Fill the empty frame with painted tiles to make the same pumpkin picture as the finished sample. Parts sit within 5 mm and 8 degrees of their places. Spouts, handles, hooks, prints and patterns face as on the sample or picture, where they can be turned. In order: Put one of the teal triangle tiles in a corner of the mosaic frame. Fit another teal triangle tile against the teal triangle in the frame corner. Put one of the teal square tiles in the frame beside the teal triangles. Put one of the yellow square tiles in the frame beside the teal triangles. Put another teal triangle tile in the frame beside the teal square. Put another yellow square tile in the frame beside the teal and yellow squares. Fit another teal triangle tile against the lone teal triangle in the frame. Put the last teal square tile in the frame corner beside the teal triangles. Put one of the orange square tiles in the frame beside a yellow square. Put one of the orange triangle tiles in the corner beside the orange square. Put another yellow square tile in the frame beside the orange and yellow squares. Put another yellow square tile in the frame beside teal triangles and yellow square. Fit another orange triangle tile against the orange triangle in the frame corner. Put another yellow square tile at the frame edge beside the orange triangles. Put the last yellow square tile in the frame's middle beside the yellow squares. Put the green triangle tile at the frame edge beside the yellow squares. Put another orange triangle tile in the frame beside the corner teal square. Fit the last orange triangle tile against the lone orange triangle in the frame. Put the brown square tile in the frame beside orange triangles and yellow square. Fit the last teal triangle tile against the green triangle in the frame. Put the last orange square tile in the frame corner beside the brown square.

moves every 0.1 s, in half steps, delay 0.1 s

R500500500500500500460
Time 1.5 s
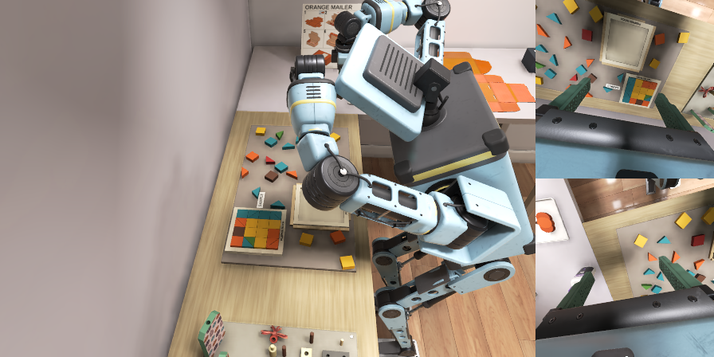C544 R564698576500600500488500401110e638645595 L523680474500600500488500401110e529650400

R503508505500494500460 L498500489
R508520513500484500460 L496500475
R518538527500474500460 L492500448e500502449
R529558543500466500460 L487500417e514484415
R526570553500460500470 L484500398e527474395
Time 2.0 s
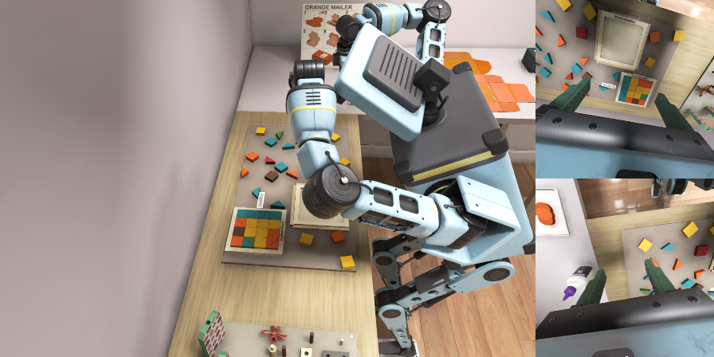C544 R566704581500600500502500400059e641649596 L522680466500600500488501401110e528651395

R515570555502460500500 L485498392e527488397
R488566535502462500500 L483500394e521510406
R459562501500462500500 L481500394e522518412
R443558475500460498500 L481502394e526522417
R443552466502460500500 L483500394e533518420
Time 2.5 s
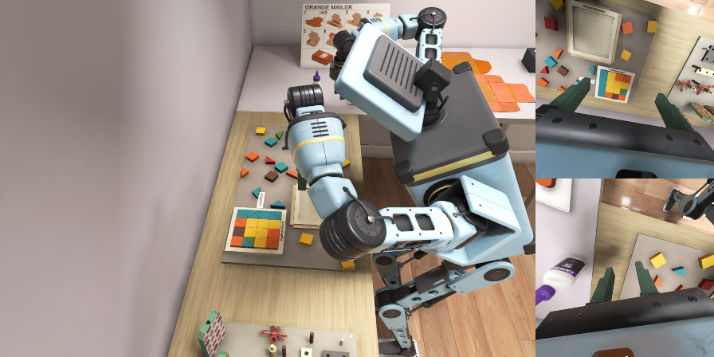C544 R564722588500600499538500408036e641658600 L517680437500600501488501401110e535650368

R443550462500462500500 L485500396e543508422
R445546463500462500500 L485498396e546508427
R445542463500462502500 L483500396e544518432
R446538461500462502500 L483502394e538526441
R444532460500462500500 L483500394e539526446
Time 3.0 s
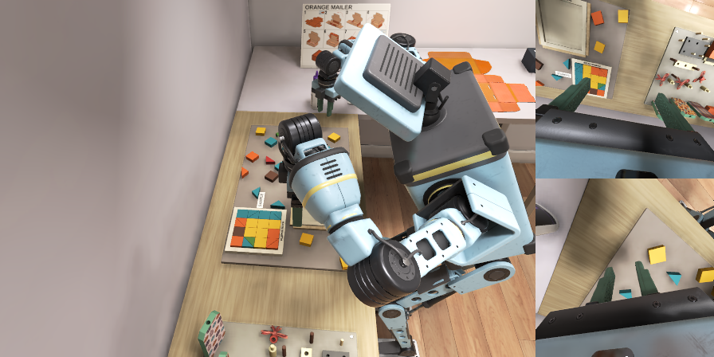C544 R549734578500600500569500427036e622683607 L512680409500600501488501401110e546654347

R444528460502460500500 L483500394e541524450
R444524460502460500500e425568478 L485500394e542520454
R444516460500462500500e431536478 L485500394e545510461
R445510465500462500500e436514481 L484500398e546500465
R447506467500460500500e440502482 L484500400e543496473
